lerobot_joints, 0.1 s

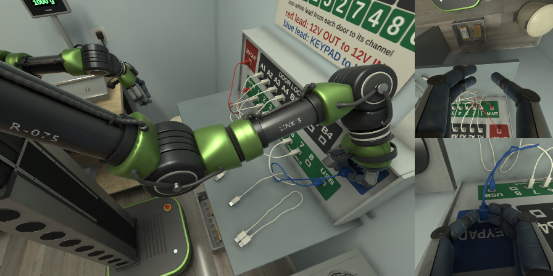R joints 1 30 77 -36 -90 -94, 699 -289 219, 24 7 -97, -4 100 6, 14, tips 0 -15 145, 12 16 146, -12 15 147. L joints -10 -51 139 -42 -71 -76, 254 259 164, 36 -8 -93, 21 98 0, 24, tips 0 21 146, 12 -20 146, -12 -20 146. Torso joints 822. Base. Camera 319 -429 657, 16 63 -76, 95 -30 -5
{"right_j1.pos": 1.3, "right_j2.pos": 30.0, "right_j3.pos": 76.8, "right_j4.pos": -35.8, "right_j5.pos": -90.4, "right_j6.pos": -93.9, "right_grip.pos": 11, "right_thumb_x.pos": 0.0, "right_thumb_y.pos": -15.2, "right_thumb_z.pos": 144.5, "right_index_x.pos": 11.5, "right_index_y.pos": 16.0, "right_index_z.pos": 146.3, "right_middle_x.pos": -11.5, "right_middle_y.pos": 15.0, "right_middle_z.pos": 146.6, "left_j1.pos": -10.4, "left_j2.pos": -50.6, "left_j3.pos": 139.4, "left_j4.pos": -42.1, "left_j5.pos": -71.4, "left_j6.pos": -75.8, "left_grip.pos": 19, "left_thumb_x.pos": 0.0, "left_thumb_y.pos": 21.2, "left_thumb_z.pos": 145.7, "left_index_x.pos": 11.5, "left_index_y.pos": -20.5, "left_index_z.pos": 146.4, "left_middle_x.pos": -11.5, "left_middle_y.pos": -20.1, "left_middle_z.pos": 146.4, "t1.pos": 821.9, "forward.pos": 0.0, "left.pos": 0.0, "turn_left.pos": 0.0}

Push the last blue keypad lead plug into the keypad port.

{"right_j1.pos": 1.9, "right_j2.pos": 19.5, "right_j3.pos": 95.9, "right_j4.pos": -32.8, "right_j5.pos": -91.0, "right_j6.pos": -86.7, "right_grip.pos": 14, "right_thumb_x.pos": 0.0, "right_thumb_y.pos": -17.3, "right_thumb_z.pos": 144.3, "right_index_x.pos": 11.5, "right_index_y.pos": 19.0, "right_index_z.pos": 146.3, "right_middle_x.pos": -11.5, "right_middle_y.pos": 17.3, "right_middle_z.pos": 146.6, "left_j1.pos": -10.6, "left_j2.pos": -50.8, "left_j3.pos": 139.5, "left_j4.pos": -42.2, "left_j5.pos": -71.3, "left_j6.pos": -75.5, "left_grip.pos": 19, "left_thumb_x.pos": 0.0, "left_thumb_y.pos": 21.2, "left_thumb_z.pos": 145.7, "left_index_x.pos": 11.5, "left_index_y.pos": -20.3, "left_index_z.pos": 146.3, "left_middle_x.pos": -11.5, "left_middle_y.pos": -20.0, "left_middle_z.pos": 146.5, "t1.pos": 821.9, "forward.pos": 0.0, "left.pos": -0.1, "turn_left.pos": 0.0}
